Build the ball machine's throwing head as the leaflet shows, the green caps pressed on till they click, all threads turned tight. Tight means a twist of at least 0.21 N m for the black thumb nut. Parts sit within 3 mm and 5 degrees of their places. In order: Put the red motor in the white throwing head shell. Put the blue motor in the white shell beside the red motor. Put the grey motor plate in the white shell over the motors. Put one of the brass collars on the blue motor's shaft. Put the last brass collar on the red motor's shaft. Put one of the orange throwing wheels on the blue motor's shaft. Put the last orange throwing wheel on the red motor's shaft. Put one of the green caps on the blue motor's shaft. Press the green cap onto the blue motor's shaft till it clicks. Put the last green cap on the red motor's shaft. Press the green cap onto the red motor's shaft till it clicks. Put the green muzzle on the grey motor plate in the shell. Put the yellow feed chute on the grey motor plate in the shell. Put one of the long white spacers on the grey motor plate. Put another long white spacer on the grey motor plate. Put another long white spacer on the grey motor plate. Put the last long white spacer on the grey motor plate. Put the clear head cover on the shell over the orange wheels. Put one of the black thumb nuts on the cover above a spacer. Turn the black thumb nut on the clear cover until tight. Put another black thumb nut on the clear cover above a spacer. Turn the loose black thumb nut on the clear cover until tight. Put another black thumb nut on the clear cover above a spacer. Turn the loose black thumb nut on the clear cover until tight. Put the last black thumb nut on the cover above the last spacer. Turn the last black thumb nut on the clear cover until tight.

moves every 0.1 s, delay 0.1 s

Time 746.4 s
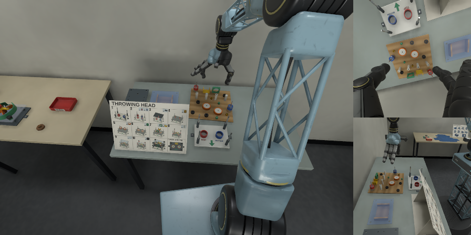C552 R560644441500600500410500544110t500430676i530622659m500563678r470622659e562518340

R486527532501518500500t500504499m500504500
R488524528500516500500m500508500
R490520523500514500500t500503499m500506500
R493514517501510500500i500505496r500505496
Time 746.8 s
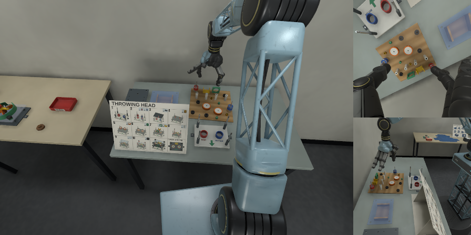C552 R554655454500600499424501565105t500432676i530621660m500561678r470621660e557529354

R494510513501507500500
R497506508501504500500i500503497r500503497
R499504505501502500500
R499501501501501500500
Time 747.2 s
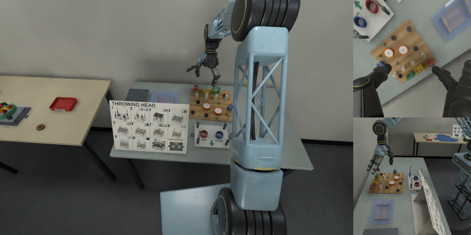C552 R552660460500600499433501574105t500435676i530625657m500563678r470625657e555535360

R499500500
hold
hold
hold
R499501502500497500500t500503500m500498500
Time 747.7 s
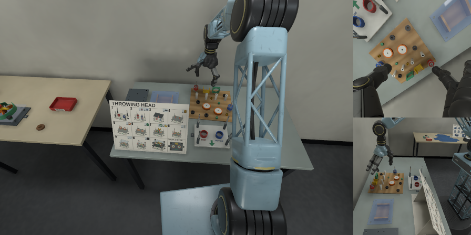C552 R552661461500600500433500575105t500435676i530625657m500563678r470625657e554535360

R499503505500494500500t500506500m500495500
R498506508500489500500t500509500m500492500
R498508511500485500500t500511500m500489500
R497510515500481500500m500489500
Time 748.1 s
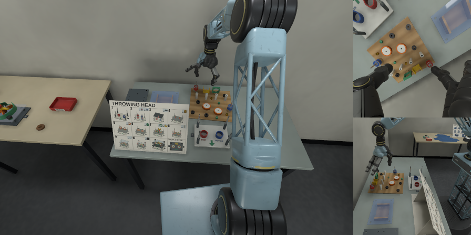C552 R551662463500600500427500568097t500439676i530625657m500559678r470625657e555537361

R496512518500477500500t500506500m500489500
R496513519500475500500t500505500m500489500
R495513519500475501500t500506500m500488500
R495512519501476501500t500508500m500488500
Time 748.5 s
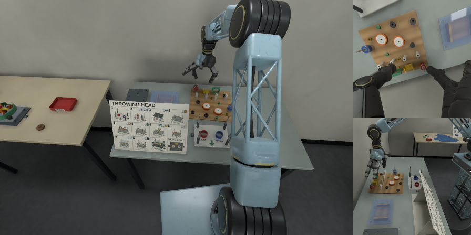C552 R550667470500600499409501542076t500447676i530625657m500546678r470625657e558544368

R496513519501476500500t500510500m500495500
R495513519501476500500t500512500m500495500
R495513519501476500500t500504500i500499501m500493499r500499501
R495512519501476500500t500514497i500495505m500474493r500495505
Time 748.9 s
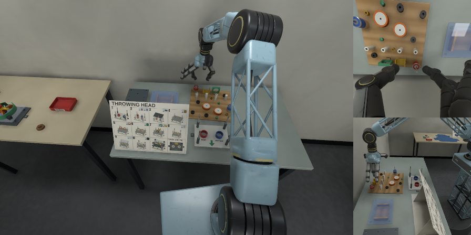C552 R547673479500600500400500502055t500458676i530625657m500536678r470625657e561556376

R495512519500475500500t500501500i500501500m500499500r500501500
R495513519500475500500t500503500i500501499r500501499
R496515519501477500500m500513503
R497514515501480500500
